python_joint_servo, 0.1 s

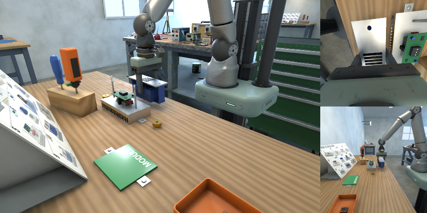R joints 18 14 5 125 -2 41 -101, 420 -91 64, 0 0 -100, 100 -2 0, 58. Torso joints 502. Base. Camera 875 474 321, -61 -67 -42, -73 68 -2
arm.servo_j([0.310, 0.237, 0.087, 2.188, -0.036, 0.716, -1.754])
arm.gripper.move(0.058)
torso.move(0.502)
base.move(0.000, 0.000, 0.000)

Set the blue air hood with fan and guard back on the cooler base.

arm.servo_j([0.308, 0.187, 0.094, 2.095, -0.027, 0.860, -1.754])
arm.gripper.move(0.047)
